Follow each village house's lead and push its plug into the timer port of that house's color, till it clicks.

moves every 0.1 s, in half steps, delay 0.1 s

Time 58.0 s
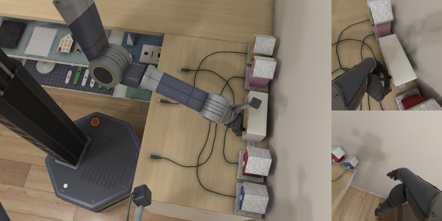C567 R499658238500600501594501466096t515488623i521606624m504606625r487607622l472604602e418660241 L553733331539580454484456411000t517465607i519445609m506455563r490457556l478458551e455672358

L499498503t502482489i504518487
L501498502t501493496i502507496
Lt500501500i500499500
L501496502t500502500i499498500
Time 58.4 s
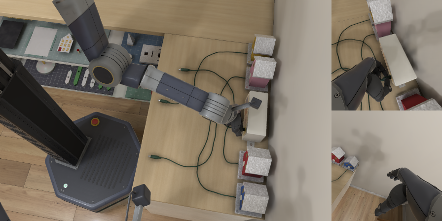C567 R498658238500600501594500466096t515488623i521606624m504606625r487607622l472604602e418660241 L553733331539580454484457411000t517465607i519445609m506455563r490457556l478458551e456672358

L501494502t500504500i499497500
L497488503t500505501i499496500
L487480505t500511500i499487498m500501505r500502503l500500503
L474472504500502500500t500507500m500501506r500501503l500501503
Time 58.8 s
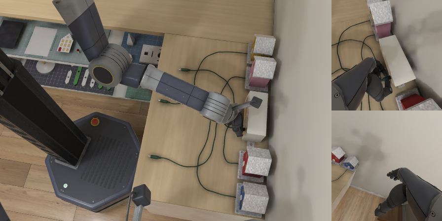C567 R499658238500600501594501466096t515488623i521606624m504606625r487607622l472604602e418660241 L553731331539580454484457411008t517470607i518440609m506455563r490457556l478458551e454673358

L461468500500508500500t500504499i499492499m500500506r500502506l501502506
L450468494502518499500i500498500m500500506r500501503
L441474491506540498500m500501505l500500503
L437480488508560499500i500501500m500501504r500500502l500500502
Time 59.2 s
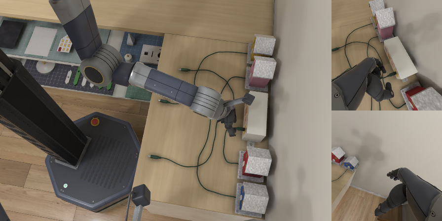C567 R498658238500600501594500466096t515488623i521606624m504606625r487607622l472604602e418660241 L544725330534580451474458413018t517476606i517430608m506456571r490459562l479460557e445678364

L436484485509574496500l500500502
L435488483509582494500
L435492483508584493500r500500502
L434494481507584491500l500501501
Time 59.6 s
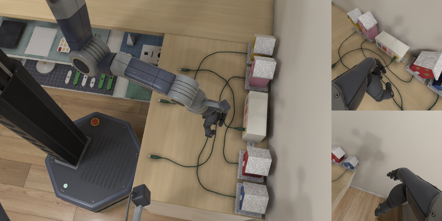C567 R498658238500600501594500466096t515488623i521606624m504606625r487607622l472604602e418660241 L527722325503584445424466445017t517476606i517431608m506457574r490459564l478460559e436683377

L434498479506584489500
L435502478504582490500r500501501
L435504478502582488500
L435506478499584487500
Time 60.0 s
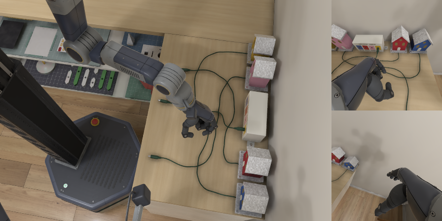C567 R498658238500600501594500466096t515488623i521606624m504606625r487607622l472604602e418660241 L513722321480586454404474493017t517476606i517431608m506457574r490460565l478461560e431684386

L435510478497584488500
L436512476496584489500
L436518476496584489500
L438520475494584490500
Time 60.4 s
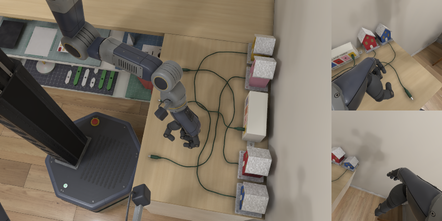C567 R498658238500600501594500466096t515488623i521606624m504606625r487607622l472604602e418660241 L498725316463588471417483553017t517476606i517431608m506457574r490460566l478461560e430684387

L444524479491584493500
L451526481489584494500e530494456
L462528485489582494500
L470528488490578496500
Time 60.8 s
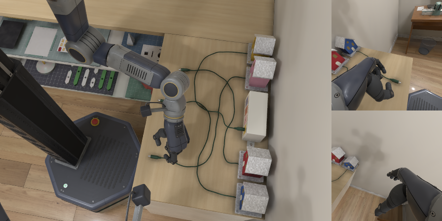C567 R498658238500600501594500466096t515488623i521606624m504606625r487607622l472604602e418660241 L486730312456589491465492593017t517476606i517431608m506457574r490460566l478461560e437683379

L483526494490564497500
L490522497493550499500
L494516500495536498500
L496510501496522500500
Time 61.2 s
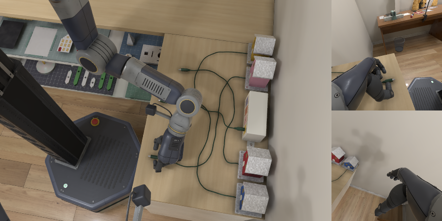C567 R498658238500600501594500466096t515488623i521606624m504606625r487607622l472604602e418660241 L483736311456590506510498599017t517476606i517431608m506457574r490460566l478461560e446680371

hold
L499500503500502500500
hold
hold
